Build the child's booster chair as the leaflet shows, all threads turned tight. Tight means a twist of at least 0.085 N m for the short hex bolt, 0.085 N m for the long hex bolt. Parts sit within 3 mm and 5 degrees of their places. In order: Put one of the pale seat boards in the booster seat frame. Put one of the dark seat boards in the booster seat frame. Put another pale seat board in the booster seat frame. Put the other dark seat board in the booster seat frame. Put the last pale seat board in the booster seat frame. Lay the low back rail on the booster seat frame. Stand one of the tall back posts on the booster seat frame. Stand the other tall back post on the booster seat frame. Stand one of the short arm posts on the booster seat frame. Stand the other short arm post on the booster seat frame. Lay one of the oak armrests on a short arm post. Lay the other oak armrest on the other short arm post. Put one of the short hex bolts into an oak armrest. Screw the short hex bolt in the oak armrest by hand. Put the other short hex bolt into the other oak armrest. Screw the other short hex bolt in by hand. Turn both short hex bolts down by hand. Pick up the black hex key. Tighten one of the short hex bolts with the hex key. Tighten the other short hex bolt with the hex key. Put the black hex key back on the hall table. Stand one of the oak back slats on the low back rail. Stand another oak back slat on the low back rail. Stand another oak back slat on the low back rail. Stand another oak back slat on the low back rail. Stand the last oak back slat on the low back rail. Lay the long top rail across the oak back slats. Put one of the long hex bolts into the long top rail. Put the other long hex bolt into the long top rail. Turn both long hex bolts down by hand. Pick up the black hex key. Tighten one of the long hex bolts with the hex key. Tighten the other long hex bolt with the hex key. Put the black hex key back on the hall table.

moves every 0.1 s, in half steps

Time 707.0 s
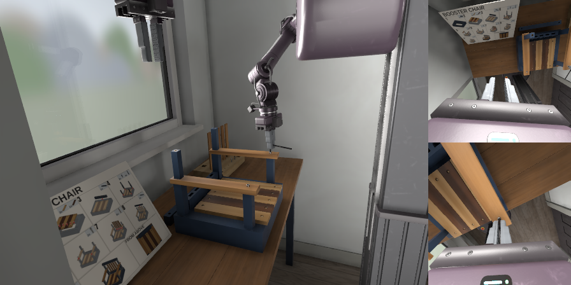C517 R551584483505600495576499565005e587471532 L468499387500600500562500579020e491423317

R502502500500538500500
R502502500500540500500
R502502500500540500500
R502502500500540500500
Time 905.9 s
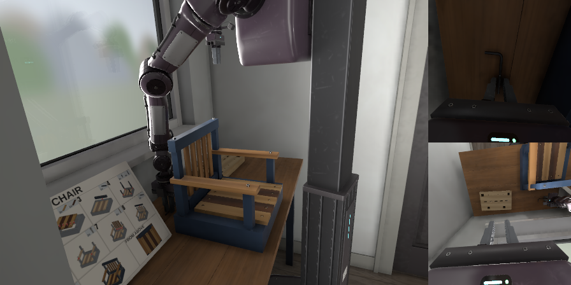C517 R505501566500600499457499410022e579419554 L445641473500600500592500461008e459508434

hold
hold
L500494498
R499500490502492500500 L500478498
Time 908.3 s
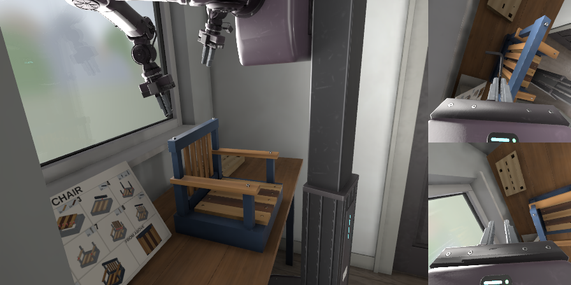C517 R492501534471593524565537434022e575409547 L456542475525597505596476487004e436455399

R489498466506466509500 L539446507502476475500
R489498466505464511500 L537450507502476475500
R489500464505464511500 L539452509502474475500
R491500463504466509500e508506506 L539452509502474475500
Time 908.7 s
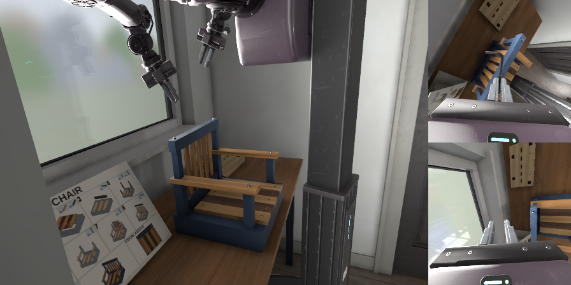C517 R489501527459589519577545456022e577411548 L464531476541590513591458505004e437456393

R491498463502466510500e508506506 L537450507502474475500
R488496462503466512500 L537450507502474475500
R488498462503464512500 L537450509502474475500
R490500461501464512500 L537452509502476475500
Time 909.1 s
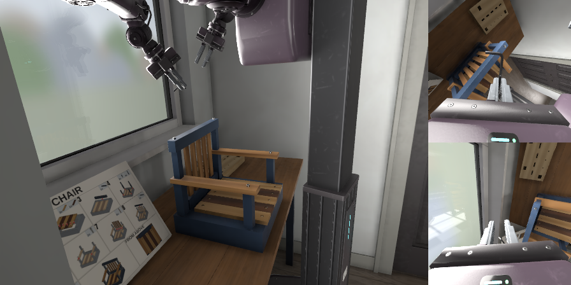C517 R486501518448585509582553479022e579412550 L472520478554581523578442522004e438457386

R491498463501466512500 L533454508500478477500
R493498463501466512500 L526464506502482483500
R492498461499464511500e507520513 L519474503501486487500
R490498461499464511500 L511486501
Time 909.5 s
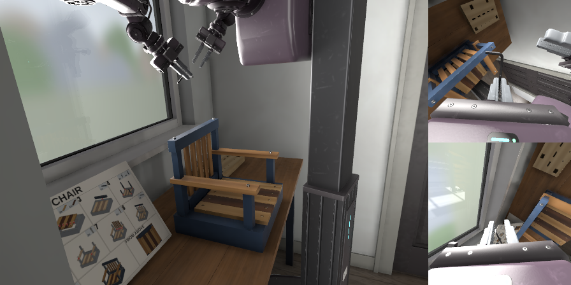C517 R483501509440580493579561505022e582417553 L478510480561571534563430534004e440458380

R490496461499466513500 L504496501
R493498463499466513500
R493500463499466511500
R488506460499468511500
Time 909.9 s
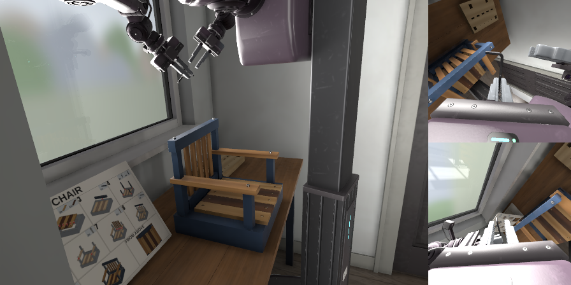C517 R480500502437575478571567522022e582421557 L479510480562571534562429534004e440459380

R481512459499472511500e468514506
R479520466500480506500
R480524476
R488516486
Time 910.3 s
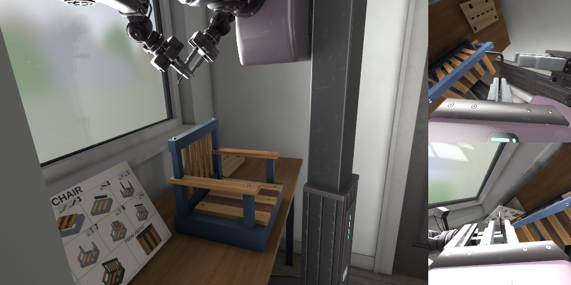C517 R476504494438571466562570534022e574424557 L479510480562571534562430534004e440459380

hold
R504498499
hold
R504498501500498500500
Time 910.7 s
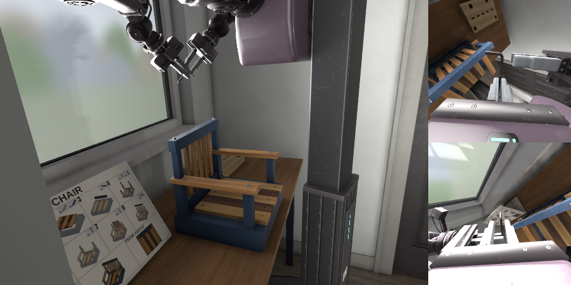C517 R474505493438571466562571534022e573424557 L479510480562571534562430534004e440459380

hold
L502500501
L504500501
hold
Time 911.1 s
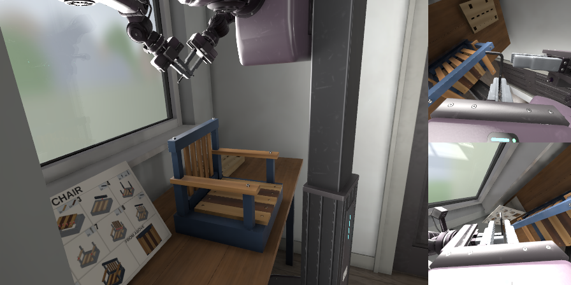C517 R474505493438571466562570534022e573424557 L479510480562571534562430534004e440459380

hold
hold
hold
hold
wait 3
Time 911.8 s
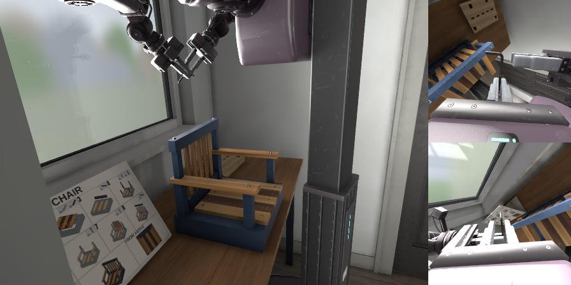C517 R474505493438571466562570534022e573424557 L479510480562571534562430534004e440459380

R500510498499502502500
R495522495
R490522492
R487518491
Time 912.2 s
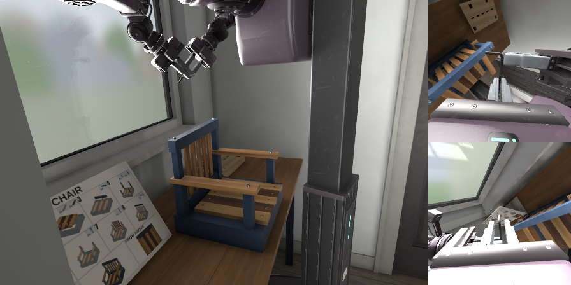C517 R472509492438570466562571533022e569426558 L479510480562571534562430534004e440459380

R487516491
R489514490
R497508495
hold
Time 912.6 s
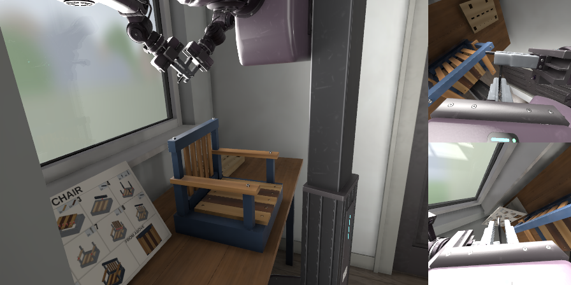C517 R469512491438570466562571534022e565428557 L479510480562571534562430534004e440459380

hold
hold
R502498500
R502498500500500500478
hold
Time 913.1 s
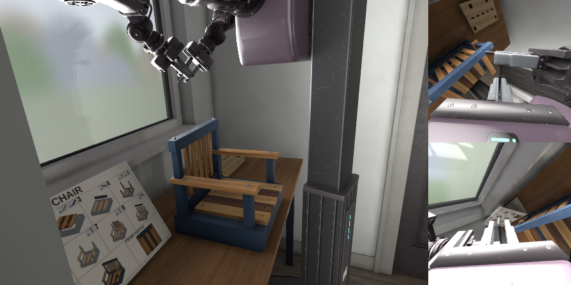C517 R470512491437570466562571533022e565428557 L479510480562571534562430534004e440459380

hold
hold
hold
hold
hold
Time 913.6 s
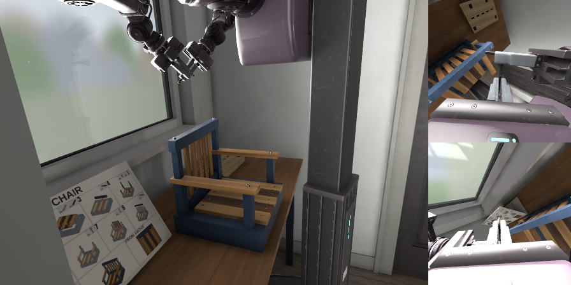C517 R470512491438570466562571533004e565428557 L479510480562571534562430534004e440459380

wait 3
R507498502
hold
R507498502
R505498503
hold
L504498499
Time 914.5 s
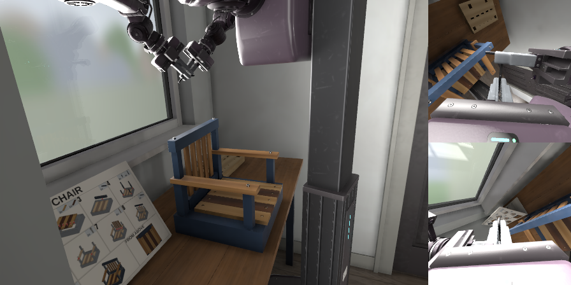C517 R470512491437570466562571533004e565428557 L479510480562571534562429534004e440459380

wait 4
L504498499
hold
hold
hold
L504498499500500500516
hold
hold
hold
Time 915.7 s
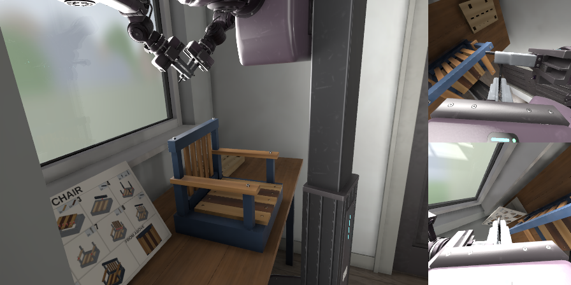C517 R470512491438570466562571533004e566428557 L479510480562571534562429534006e440459380

hold
hold
L497494497
L485482489
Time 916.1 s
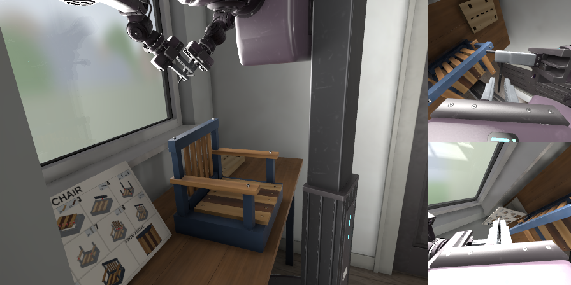C517 R470512492438570466562571533004e566428557 L478509480562571534562429534020e440458380

L473472482499500502500
L463468476496498509500
L458472474490498517500
L460484473485498522500
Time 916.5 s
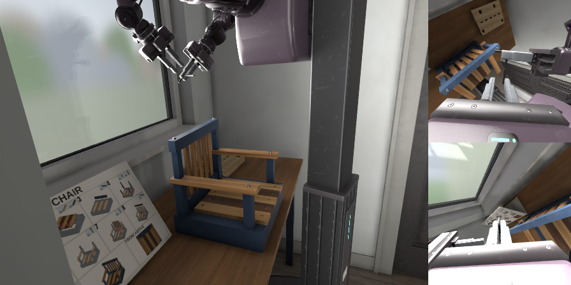C517 R470512491438570466562571534004e566428557 L469503474555578531568437538020e441455378

L463494474482496527500e496468516
L463496474481496530500e498456515
L462494473481496530500e499458519
L462494473481496530500e501454520
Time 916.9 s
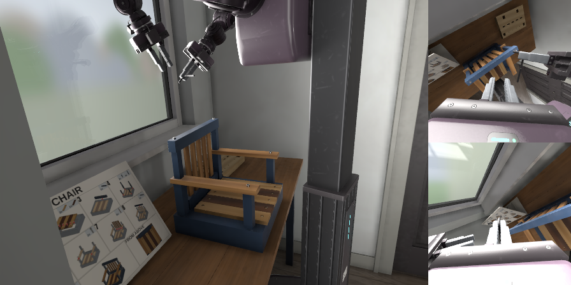C517 R470512491438570466562571533004e566428557 L461502469538590522577456547020e441448380

L462496473481496530500e507440519
L462494473481494530500e513432517
L462492473481494530500e515432519
L464492472481496530500e518434522
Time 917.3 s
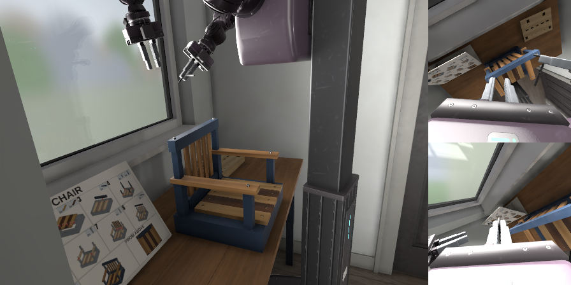C517 R470512491438570466562571533004e566428557 L450501463513599508582485555020e444434383

L467492475484498525500e518444520
L477494483488498519500e515460517
L487496489493498512500e508474515
hold
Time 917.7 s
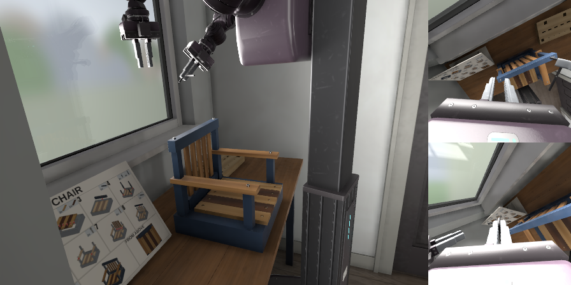C517 R470512491438570466562571533004e566428557 L445500459501600501582499557020e447425385

L500498498499500502500
hold
hold
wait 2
L506498499
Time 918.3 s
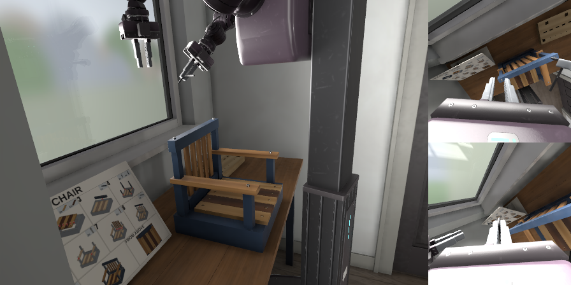C517 R470512491438570466562571533004e565428557 L445500459500600500582500557020e447424386

L506498499
hold
hold
B498501503
B490507514
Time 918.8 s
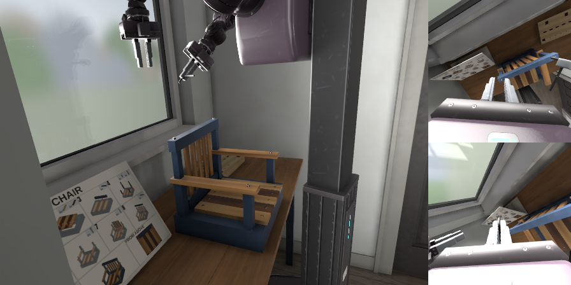C517 R470512491438570466562571534004e565428557 L445500459500600500582500557020e448424385

B479515531
L505496486 B467523547
R502494477502500501500 B459527558
B456529561
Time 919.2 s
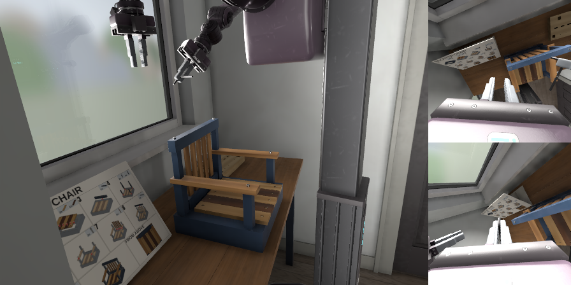C517 R468512471442570459558572539004e554427541 L447500436500600499575500566020e460425354

B459528558
B466523549
B477515534
B489507517
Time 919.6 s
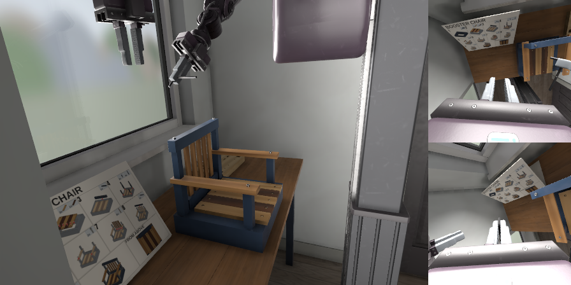C517 R471512429449570450549571550004e544428522 L457500391500600501563499578020e479424324

L497500521
hold
hold
hold
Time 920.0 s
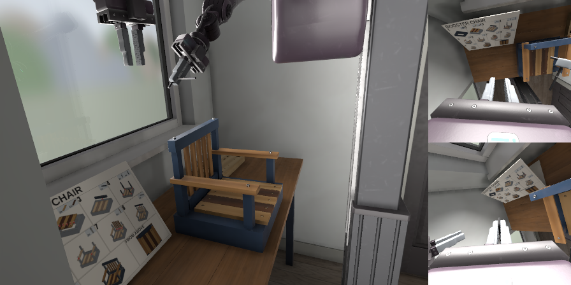C517 R470513433450570449550572549004e543428522 L456500395500600500562500578020e479424323

hold
hold
hold
hold
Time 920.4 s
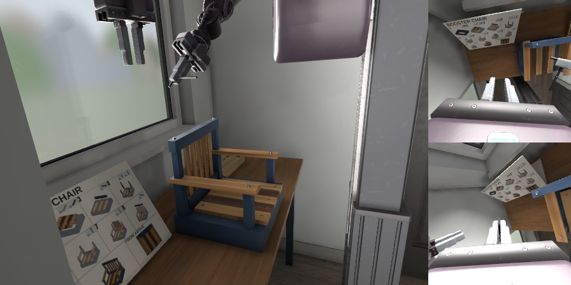C517 R471512429450570449549571550004e543428521 L457500391500600501562500578020e480424322

hold
R501502506504494499500
R502504501508486500500
R504506499513478501500
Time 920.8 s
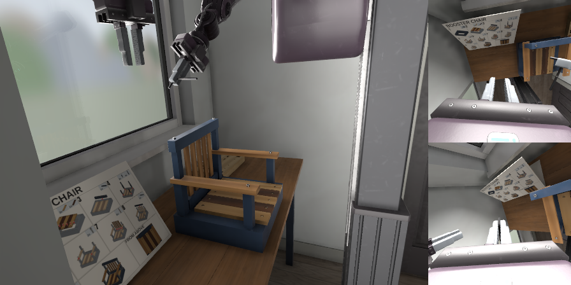C517 R470513431453572449547570554004e543427520 L456500393500600500562500578020e480424322

R502510501516474500500
R501512506518472499500
R498514509518472499500
R499514511518472499500
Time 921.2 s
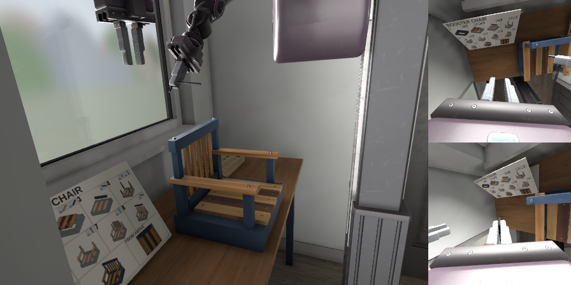C517 R470516431463579450533561572004e540425517 L456500392500600500562500578020e480424322

R501512510518470499500e479480468
R501510510518470499500
R502512508520470499500
R502512508520470499500
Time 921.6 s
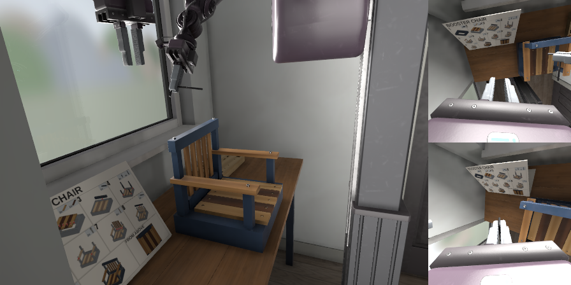C517 R469519434476586455516549586004e535420510 L456500392500600500562500578020e480424322

R498510509518472499500
R499512511518472499500
R499514513518470499500
R499512513518470499500
